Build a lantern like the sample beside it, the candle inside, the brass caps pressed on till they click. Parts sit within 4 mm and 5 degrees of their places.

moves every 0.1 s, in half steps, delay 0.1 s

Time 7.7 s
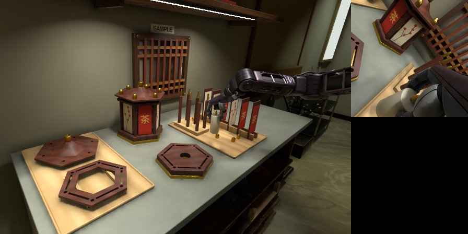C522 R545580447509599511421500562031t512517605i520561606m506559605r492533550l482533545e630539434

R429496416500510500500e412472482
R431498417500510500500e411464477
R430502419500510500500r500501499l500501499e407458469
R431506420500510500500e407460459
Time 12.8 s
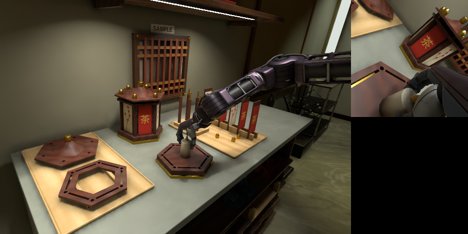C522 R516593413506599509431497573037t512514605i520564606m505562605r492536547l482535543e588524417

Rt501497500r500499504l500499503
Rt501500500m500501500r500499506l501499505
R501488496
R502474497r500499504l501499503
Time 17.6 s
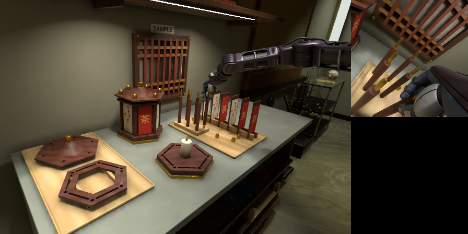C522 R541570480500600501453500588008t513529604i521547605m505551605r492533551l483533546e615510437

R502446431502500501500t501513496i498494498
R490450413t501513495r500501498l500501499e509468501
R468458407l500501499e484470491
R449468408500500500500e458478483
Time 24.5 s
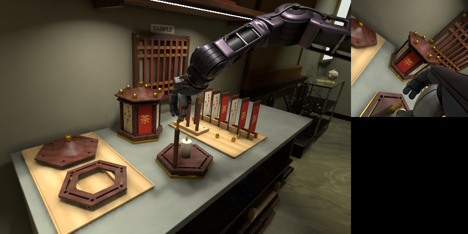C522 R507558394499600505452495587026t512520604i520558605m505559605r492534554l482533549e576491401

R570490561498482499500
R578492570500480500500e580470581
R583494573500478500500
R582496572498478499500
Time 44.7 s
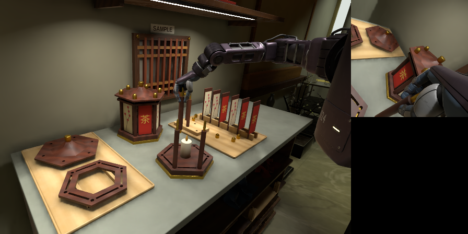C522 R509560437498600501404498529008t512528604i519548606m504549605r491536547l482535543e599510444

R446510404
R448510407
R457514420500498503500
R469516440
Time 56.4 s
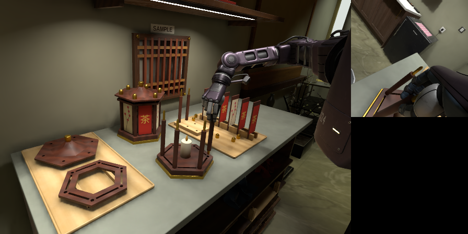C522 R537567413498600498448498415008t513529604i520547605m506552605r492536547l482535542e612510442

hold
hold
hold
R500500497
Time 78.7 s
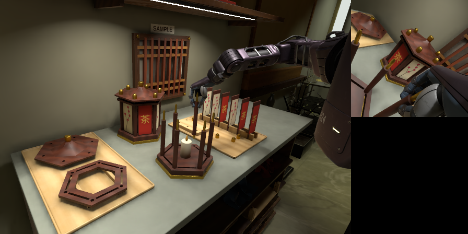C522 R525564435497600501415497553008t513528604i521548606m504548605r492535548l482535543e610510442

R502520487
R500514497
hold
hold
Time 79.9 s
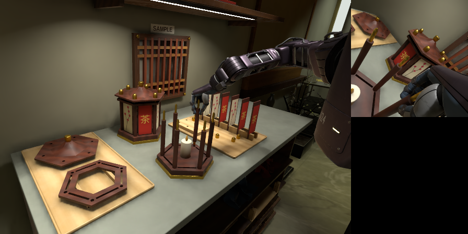C522 R525568431496600503415495552008t513528604i521548606m504548605r492535548l482535543e609511442

hold
R502500499
R502502499503500500500
R502504499
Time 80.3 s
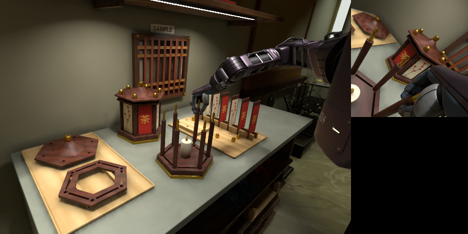C522 R525568431496600503415495552008t513527604i520548605m504548605r491536547l482536543e609511442

R500504497
R500506497
R500508497
R499508498
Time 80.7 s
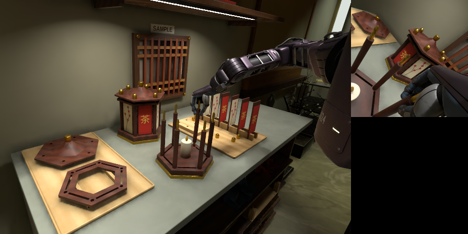C522 R526569431496600504415494552008t513527604i520548605m504548605r491536547l482536543e609512442

R499508498
R499508498
R500508497
R500508497
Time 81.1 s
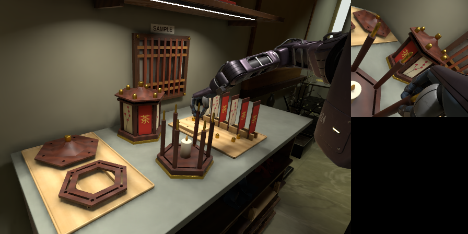C522 R526571431496600504415494552008t513527604i520548605m504548605r491536547l482536543e608512442

R500510497
R499510498
R499508498
R500506497
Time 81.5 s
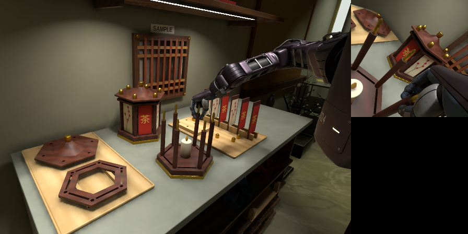C522 R526573431496600504415494552008t513527604i520548605m504548605r491536547l482536543e608513442

hold
R500498497
hold
hold
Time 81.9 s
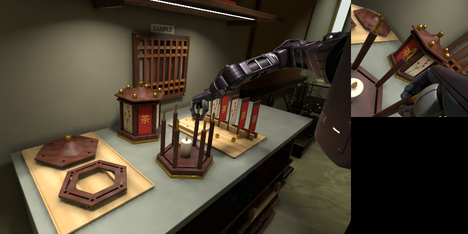C522 R526574431496600504415494552008t513527604i520548605m504548605r491536547l482536543e608513442

hold
Rt500514496
hold
Rt500511497i499494498m500495498
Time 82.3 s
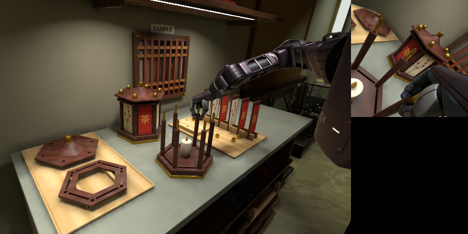C522 R526574431496600504415494552008t512527604i520548605m504548605r491536547l482536543e608513442

Rt501504499i500498499m500498499
Rt501499500i500501500m500501500
Rt501497500i500503500m500503500
Rt500495500i500505500m500505500
Rt500493500i500509500m500510500r500499504l501498502
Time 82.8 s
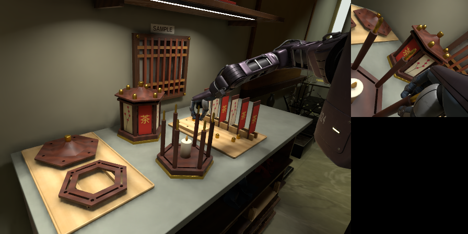C522 R526574431496600504415494552012t512525604i520550605m504550606r491536547l482536543e608513442

Rt500496500i500507500m501507500r500499503l500499502
Rt500499500r500498505l500499503
R500498497r500500503l500499502
R500486497r500501503l501498503
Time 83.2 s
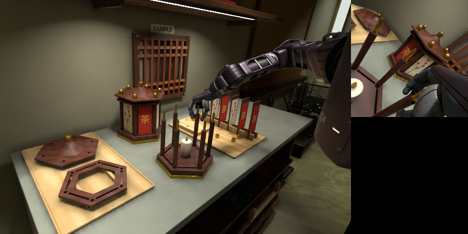C522 R526574431496600504415494552025t512520604i520557605m505558606r491535550l482534545e608513442

R499468498r500500503l501499503
R499446498r500500502l501499502
R500434497t500494500i500506500m500506500
R497438497t500486500i500514500m500514500r500499501l500500501
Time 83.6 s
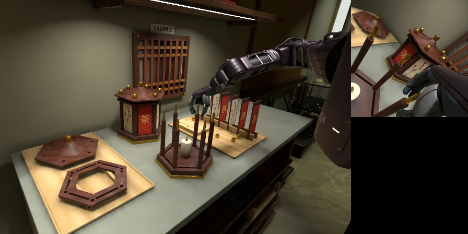C522 R526567431496600504415494552025t512521604i520558605m505558606r491535554l482533549e609511442

R491452492500502500500
R473466478
R453474464500504500500
R441484459
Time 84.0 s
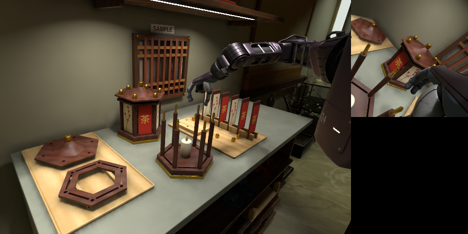C522 R523557429495600504415494553051t512508605i520571605m505571606r491534555l482532549e607511443

R436490457499504498500e413510504
R437494454499506498500e411484501
R428496451500506500500e398462493
R419504446500506500500
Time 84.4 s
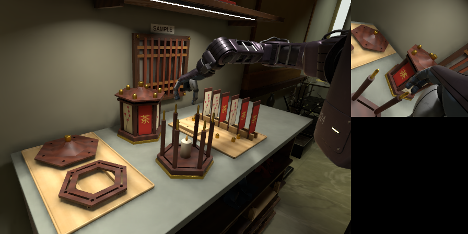C522 R510554421496600503417495556053t512507604i520572605m505572606r491534555l482532549e588512444

R415514439500508500500
R420528432499508498500e388460459
R428536430500508500500e393460450
R439542426500508500500e398472440
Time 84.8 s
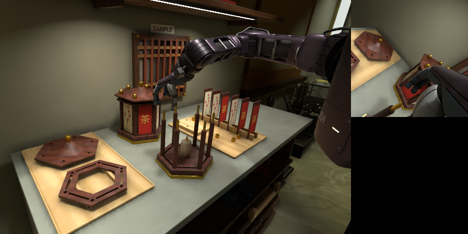C522 R493558408498600503420496560053t512507604i520572605m505572606r491534555l482532550e564505437

R446550422497506500500e404474432
R450556421497506500500e406482423
R453554422499508498500e412492414
R455556420499508498500e421506412
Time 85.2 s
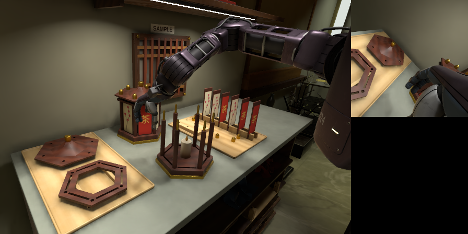C522 R480568393498600502424497565053t512507604i520572605m505572606r491534555l482532550e542499423

R453556422498506501500e431522412
R453556422498506501500
R454560423499506498500
R456560425499506498500
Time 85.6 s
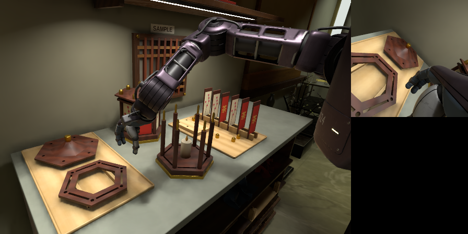C522 R469581377499600501427498569053t512507604i520572605m505572606r491534555l482532550e527504404

R461558431498506501500
R467556441498506501500
R481546463
R491534484
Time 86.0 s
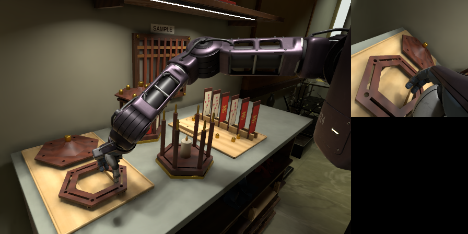C522 R460593363500600500431500572053t512507604i520572605m505572606r491534555l482532550e520517388

R499518496
hold
hold
hold
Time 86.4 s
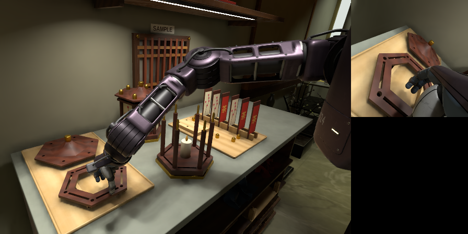C522 R459598361500600500431500572053t512507604i520572605m505572606r491534555l482532550e519521384

R502506499
R503514500t500501500
R504526499t501506500i500497500m500497499
R504532499t500505500i500495500m500495500
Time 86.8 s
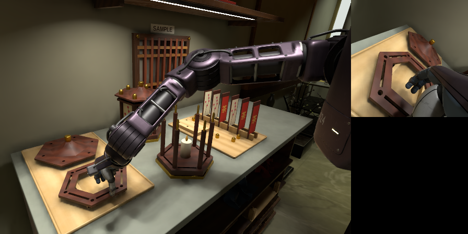C522 R459600361500600500431500572052t512507604i520572605m505572606r491534555l482532550e520522384

R503528500t500505500i500495500m500495500
R502520499t500504500i500495500m500495500
R502510499t500504500i500495500m500495500
Rt500504500i500495500m500495500
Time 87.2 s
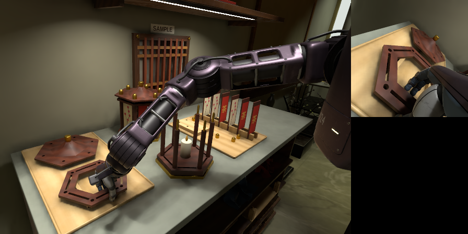C522 R460606361500600500431500572040t513513604i520565605m505566605r491534555l482532550e520527382

Rt500504500i500495500m500495500
Rt500504500i500495500m500495500
Rt500499500i500499500m500497500
Rt500506499i499498499m500497499
Rt501513498i499495499m500495498r500500498l500501498
Rt501518496i499493498m500493497l501500498
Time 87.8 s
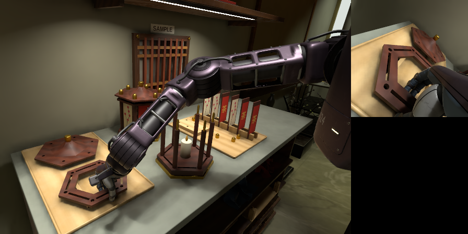C522 R460606361500600500431500572032t513516605i520561605m505560605r491534555l482533549e520527382

Rr500500497l501501498
Rt501517496i499491498m500491497l501501498
R502492499r500500498
R502480499r500500498l500500498
R506468498500498500500r500500498l500500498
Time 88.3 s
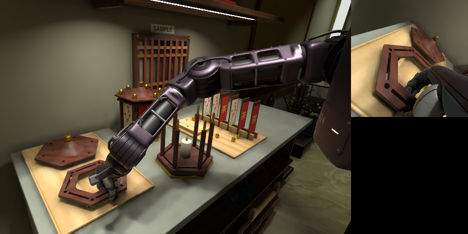C522 R460605361500600500431500572031t513518604i520560605m506560605r491534552l482534546e520527383

R510456496500494500500
R520444496500486500500r500500498l500500498e500452534
R530434495500476500500e505438546
R540426494500470500500e512430553
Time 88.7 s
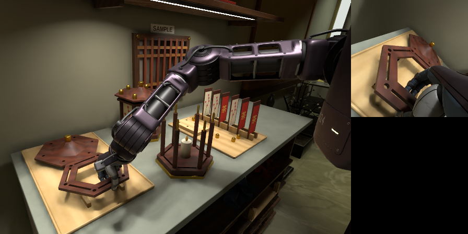C522 R462595360500600500426500567031t513518604i520560605m506560605r492534549l482534544e520520388

R544422493500466500500r500501498l500501499
R547420493500464500500
R546422492500464500500e526434549
R542428493502468499500e526440539
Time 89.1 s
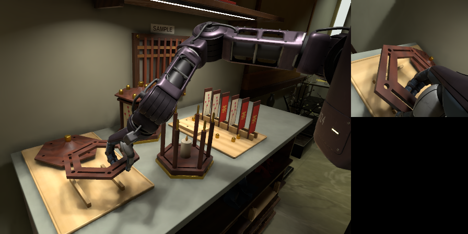C522 R472579359500600499411500547031t513518604i520560605m506560605r492534548l482535543e524506399

R536440493502472499500e523450530
R527454492500478500500r500501500
R519470494500486500500
R510484496500492500500
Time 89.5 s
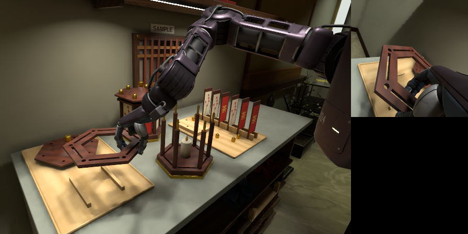C522 R478568358500600500404500529031t512518604i520560605m506561605r492535547l482535543e529495406

R505492496
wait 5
R503500497
hold
hold
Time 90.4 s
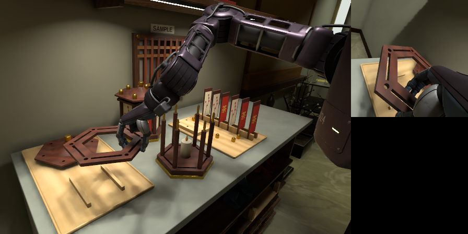C522 R479567358500600500404500527031t512518604i520560605m506561605r492535547l482535543e530494407

hold
R500494497
R500482497e499482498
R502466496e499464498
R502452496e500452500
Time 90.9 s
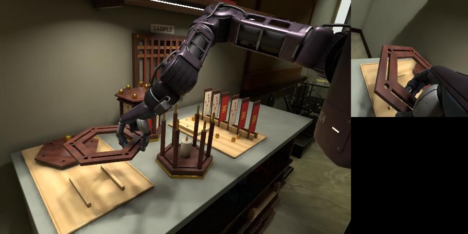C522 R479565358500600500404500527031t512518604i520560605m506561605r492535547l482535543e530492407

R503444497e503448500
R503444497e504450502
R503456497e501460502
R500460497e500462500
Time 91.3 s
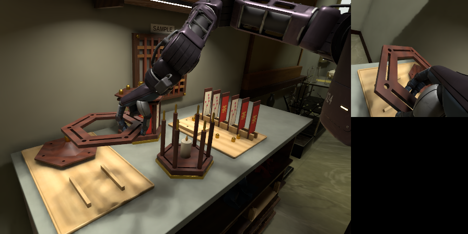C522 R480554358500600500404500527031t512518604i520560605m506561605r492535547l482535543e530482407

R500462497e499462498
R500468497e499464498
R500480497e496476498
Re498492501
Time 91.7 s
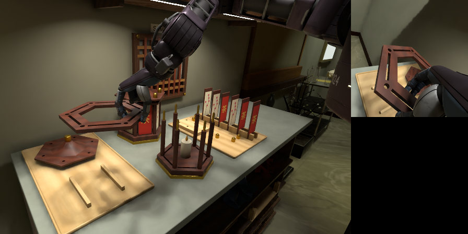C522 R479547358500600500404500527031t512518604i520560605m506561605r492535547l482535543e530474407

hold
R503500497
hold
hold
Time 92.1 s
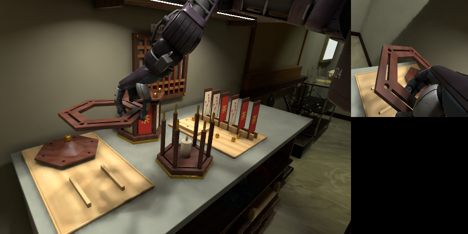C522 R479546358500600500404500527031t512518604i520560605m506561605r492535547l482535543e530473407

B497494496
B490482487
B483469477
B479462472
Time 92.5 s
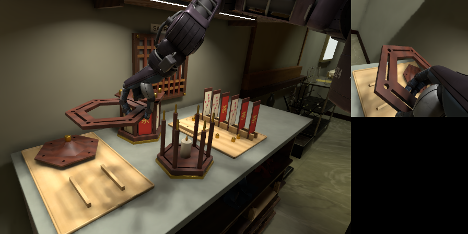C522 R483546364501600500404500529031t512518604i520560605m506561605r492535547l482535543e534473411

Rt503517496i500492499m499491498r500501499 B478461472
B482468477
B490482487
B496491493
